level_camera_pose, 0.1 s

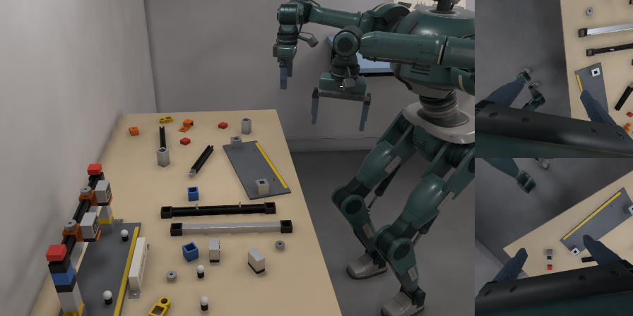R 158 485 1341, 1 100 0, -25 0 -97, 110. L 254 471 978, -1 100 0, -95 -1 32, 110. Base. Camera 734, -1 51 86, 100 1 0
R540621585501600500475500403110 L564618495499600500405499532110 B500500500

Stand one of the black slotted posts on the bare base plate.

R529620592501600500445501417110
